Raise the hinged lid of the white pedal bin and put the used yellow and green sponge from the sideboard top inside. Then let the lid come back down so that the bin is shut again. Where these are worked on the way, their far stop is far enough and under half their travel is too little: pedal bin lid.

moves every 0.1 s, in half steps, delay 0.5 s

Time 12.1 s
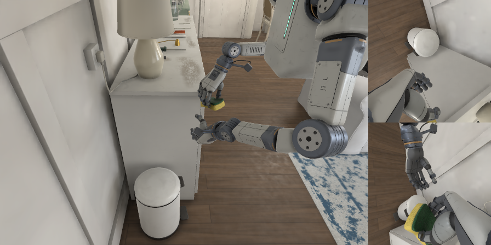C537 R531627456502599515427512433042t516512625i521570626m504568626r487564623l473564609e610575485 L513636427465504593517402510050t515485625i521421625m504421625r488420622l473418609e572579340

R500542500e500542500 L500542500e500542500
R500542500e500542500 L500542500e500542500
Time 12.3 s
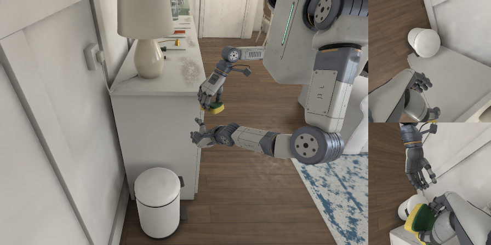C537 R531631456502599515427512433042t516512625i521570626m504568626r487564623l473564609e610579485 L513641427465504593517402510050t515485625i521421625m504421625r488420622l473418609e572584340

R500542500e500542500 L500542500e500542500
R500540500e500542500 L500542500e500542500
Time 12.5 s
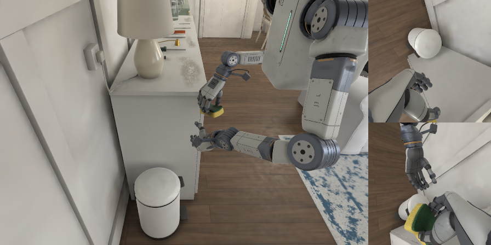C537 R531637456502599515427512433042t516512625i521570626m504568626r487564623l473564609e610584485 L513647427465504593517402510050t515485625i521421625m504421625r488420622l473418609e572588340

R500540500e500542500 L500540500e500542500
R500542500e500542500 L500542500e500542500
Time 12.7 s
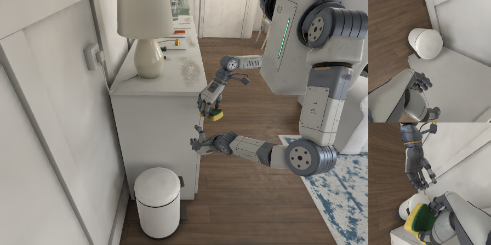C537 R531642456502599515427512433042t516512625i521570626m504568626r487564623l473564609e610588485 L513651427465504593517402510050t515485625i521421625m504421625r488420622l473418609e572593340

R500542500e500542500 L500542500e500542500
R500540500e500540500 L500542500e500542500
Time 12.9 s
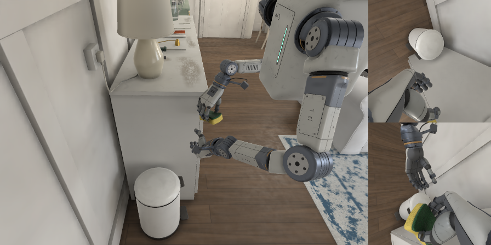C537 R531645456502599515427512433042t516512625i521570626m504568626r487564623l473564609e610593485 L513655427465504593517402510050t515485625i521421625m504421625r488420622l473418609e572597340

R500540500e500542500 L500540500e502542500
R500540500e500542500 L500540500e502542500
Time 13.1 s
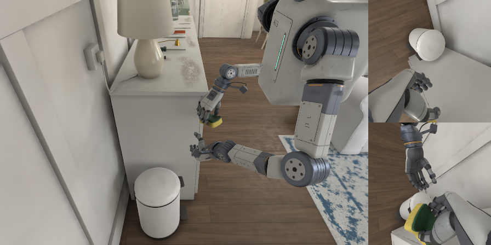C537 R531649456502599515427512433042t516512625i521570626m504568626r487564623l473564609e610598485 L513659427465504593517402510050t515485625i521421625m504421625r488420622l473418609e572602340

R500538500e500540500 L500538500e502540500
R500532500e500540500 L500532500e504540498
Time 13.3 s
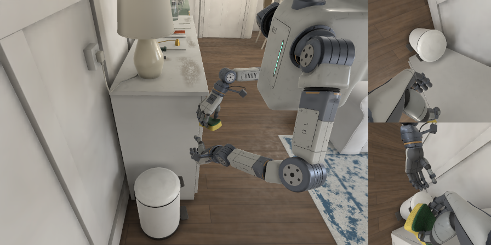C537 R531655456502599515427512433042t516512625i521570626m504568626r487564623l473564609e610602485 L513665427465504593517402510050t515485625i521421625m504421625r488420622l473418609e572607340

R500522500e500534502 L500522500e504532498
R500514500e500520500 L500514500e502520498
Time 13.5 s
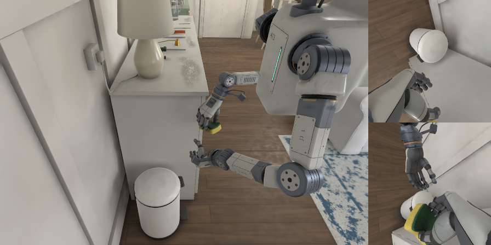C537 R531660456502599515427512433042t516512625i521570626m504568626r487564623l473564609e610607485 L513670427465504593517402510050t515485625i521421625m504421625r488420622l473418609e572611340

R500506500e500506500 Le500506500
hold
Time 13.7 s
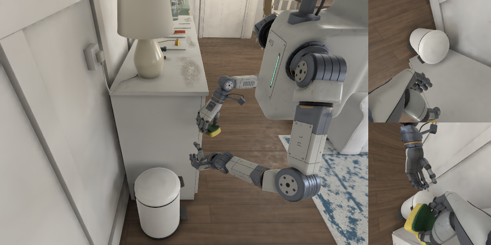C537 R531663456502599515427512433042t516512625i521570626m504568626r487564623l473564609e610611485 L513673427465504593517402510050t515485625i521421625m504421625r488420622l473418609e573616340

R500502500 L500502500
hold
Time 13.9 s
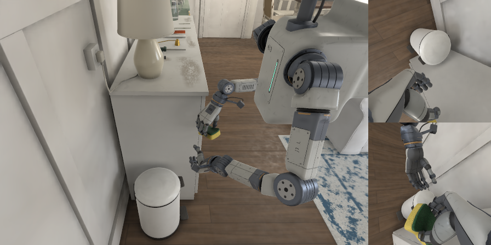C537 R531666456502599515427512433042t516512625i521570626m504568626r487564623l473564609e610615485 L513676427465504593517402510050t515485625i521421625m504421625r488420622l473418609e573620339

hold
hold
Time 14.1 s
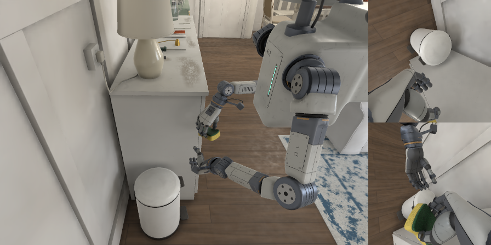C537 R531667456502599515427512433042t516512625i521570626m504568626r487564623l473564609e610616485 L513677427465504594517402510050t515485625i521421625m504421625r488420622l473418609e573621339

R500506500 L500506500
R500514500e500512500 L500512500e500512500
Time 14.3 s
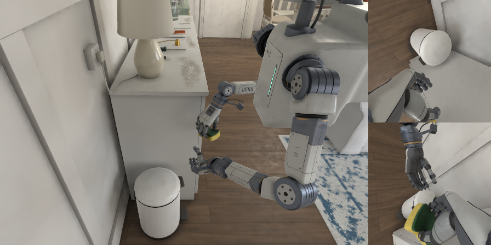C537 R532667456502599515427512433042t516512625i521570626m504568626r487564623l473564609e610616485 L513677427465504593517402510050t515485625i521421625m504421625r488420622l473418609e573620339

R500522500e500524500 L500522500e502524500
R500528500e500532500 L500530500e502532500
R500534500e500536500 L500536500e500536500
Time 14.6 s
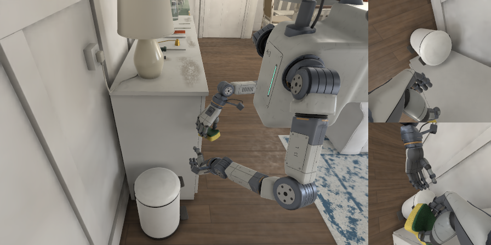C537 R531668456502599515427512433042t516512625i521570626m504568626r487564623l473564609e610616485 L513677427465504593517402510050t515485625i521421625m504421625r488420622l473418609e573620339

R500544500e500540500 L500544500e498540500
R500552500e500542500 L500550500e496542502
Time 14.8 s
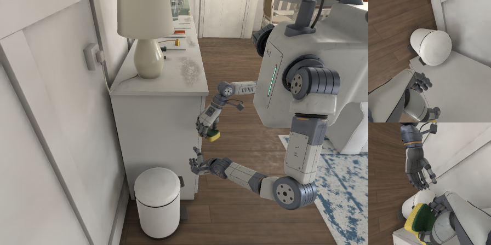C537 R531669456502599515427512433042t516512625i521570626m504568626r487564623l473564609e610617485 L513678427465504593517402510050t515485625i521421625m504421625r488420622l473418609e573621340

R500548500e500542500 L500548500e498542502
R500544500e500540500 L500544500e498542500
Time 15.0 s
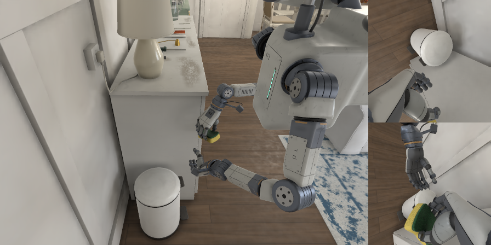C537 R532673456502599515427512433042t516512625i521570626m504568626r487564623l473564609e610620485 L513683427465504593517402510050t515485625i521421625m504421625r488420622l473418609e573625340

R500542500e500542500 L500542500e500542500
R500540500e500542500 L500540500e500542500
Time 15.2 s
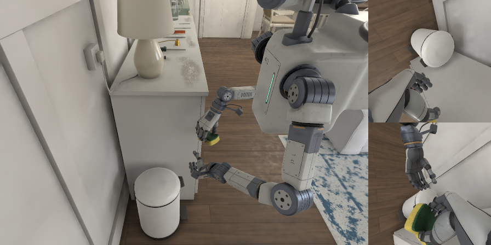C537 R531678456502599515427512433042t516512625i521570626m504568626r487564623l473564609e610625485 L513688427465504593517402511050t515485625i521421625m504421625r488420622l473418609e573629340

R500540500e500542500 L500542500e500542500
R500542500e500542500 L500542500e500542500
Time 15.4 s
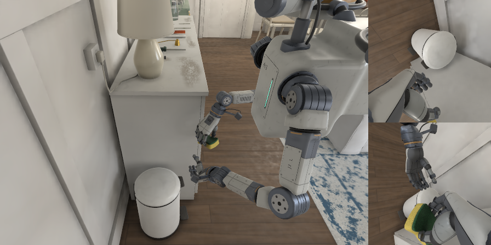C537 R531684456502599515427512433042t516512625i521570626m504568626r487564623l473564609e610629485 L513693427465504594517402510050t515485625i521421625m504421625r488420622l473418609e573634340

R500544500e500542500 L500542500e500542500
R500540500e500542500 L500540500e500542500
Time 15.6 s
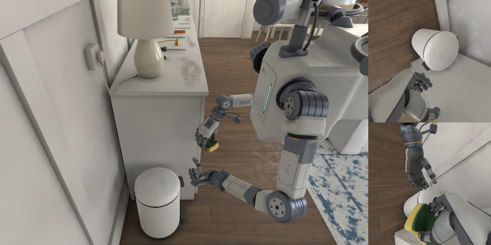C537 R531688456502599515427512433042t516512625i521570626m504568626r487564623l473564609e610634485 L513698427465504593517402510050t515485625i521421625m504421625r488420622l473418609e572639340

R500540500e500542500 L500542500e500542500
R500544500e500542500 L500546498e500542500
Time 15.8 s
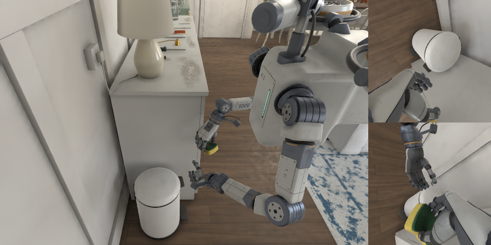C537 R531692456502599515427512433042t516512625i521570626m504568626r487564623l473564609e610639485 L513701427465504593517402510050t515485625i521421625m504421625r488420622l473418609e572643340

R500542500e500540500 L500542500e500540500
R500540500e500540500 L500538500e500540500
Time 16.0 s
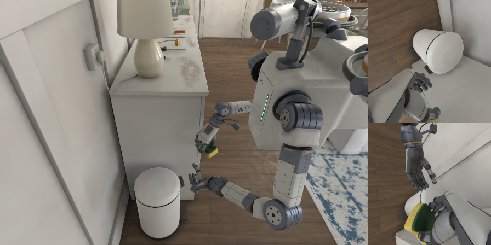C537 R531697456502599515427512433042t516512625i521570626m504568626r487564623l473564609e610643485 L513706427465504593517402510050t515485625i521421625m504421625r488420622l473418609e572648340

R500540500e500540500 L500540500e500540500
R500540500e500540500 L500540500e500540500
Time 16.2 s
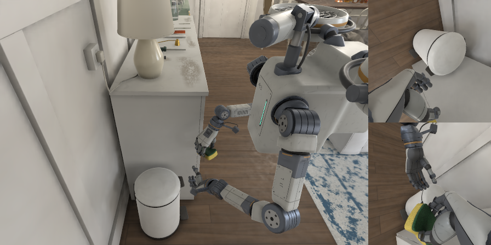C537 R531702456502599515427512433042t516512625i521570626m504568626r487564623l473564609e610648485 L513712427465504593517402510050t515485625i521421625m504421625r488420622l473418609e572653340

R500540500e500540500 L500540500e500540500
R500538500e500540500 L500538500e502540500
